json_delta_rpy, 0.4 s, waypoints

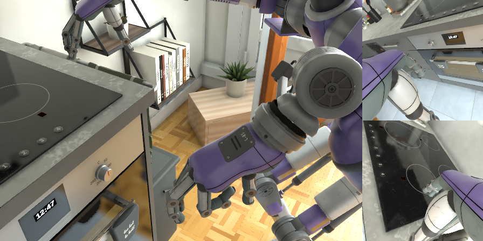R 595 -58 999, 0 0 -100, 100 0 0, 96, tips 15 -12 123, 21 106 124, 4 106 125, -13 107 122. L 470 342 941, 2 -4 -100, -100 -1 -2, 84, tips 15 4 124, 23 -93 126, 6 -97 125, -10 -40 66. Camera 584 650 1330, -17 -78 -60, -97 22 -1

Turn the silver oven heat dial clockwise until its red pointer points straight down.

{"right": {"position": {"x": 0.1, "y": -0.1, "z": -0.1}}, "left": {"position": {"x": 31.1, "y": -63.5, "z": -49.4}, "rotation": {"roll": -20.0, "pitch": -14.0, "yaw": 5.6}, "grip": 0.51, "thumb": {"thumb_x": -0.1, "thumb_y": -19.6, "thumb_z": 0.1}, "index": {"index_x": 0.5, "index_y": 13.8, "index_z": -0.1}, "middle": {"middle_x": 0.0, "middle_y": 19.2, "middle_z": 0.0}, "ring": {"ring_x": 0.2, "ring_y": -0.1, "ring_z": 0.0}}}
